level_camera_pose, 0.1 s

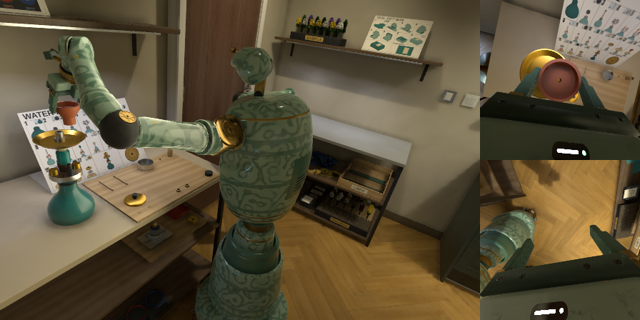R 327 541 1560, 0 100 0, 54 0 84, 110. L -515 307 858, -41 87 28, 55 -1 84, 73. Base. Camera 716, 6 44 89, 99 -13 0
R582635640500600500554500584110 L371577464459587528555499584073 B500500500

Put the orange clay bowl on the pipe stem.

L366578460456587522544500590063
